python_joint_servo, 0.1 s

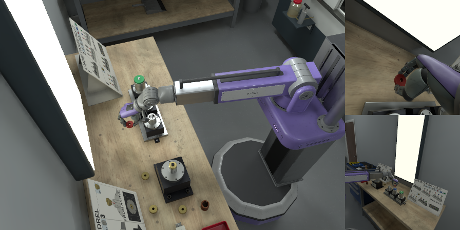R joints 9 86 138 -8 -49 14, 770 -125 951, 1 0 -100, 94 -34 1, 29, tips 15 25 122, 24 69 123, 6 70 123, -8 28 69, -16 30 59. Torso joints 697. Base. Camera 767 658 2092, -15 -56 -82, -97 26 0
arm.servo_j([0.165, 1.498, 0.138, -0.146, -0.859, 0.243])
arm.gripper.move(0.029)
arm.move_thumb(0.015, 0.025, 0.122)
arm.move_index(0.024, 0.069, 0.123)
arm.move_middle(0.006, 0.070, 0.123)
arm.move_ring(-0.008, 0.028, 0.069)
arm.move_little(-0.016, 0.030, 0.059)
torso.move(0.697)
base.move(0.000, 0.000, 0.000)

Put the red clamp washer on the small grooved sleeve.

arm.servo_j([0.178, 1.550, 0.094, -0.129, -0.914, 0.216])
arm.gripper.move(0.014)
arm.move_thumb(0.017, 0.048, 0.114)
arm.move_index(0.023, 0.057, 0.120)
arm.move_middle(0.006, 0.057, 0.118)
arm.move_ring(-0.008, 0.028, 0.065)
arm.move_little(-0.016, 0.031, 0.058)
